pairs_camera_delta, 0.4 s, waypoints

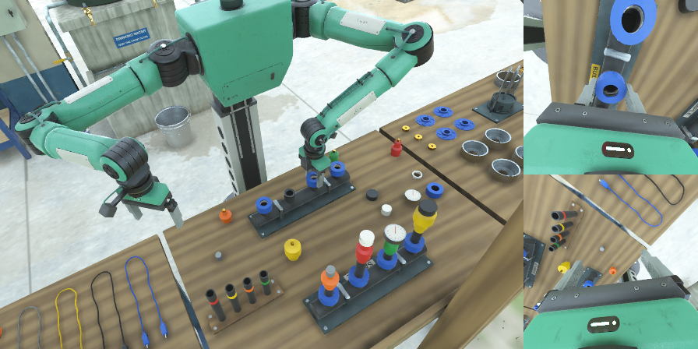R -261 111 852, 11 69 72, -95 -14 28, 110. L 182 15 1181, 10 68 72, 54 57 -62, 52. Base. Camera 983, -11 -68 -72

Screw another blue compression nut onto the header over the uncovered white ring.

R: position x=+0 y=+0 z=+0 rotation rx=+0.1 ry=+0.0 rz=+0.0 | L: position x=+1 y=+0 z=+0 rotation rx=+0.1 ry=+0.0 rz=+0.0 grip=+11
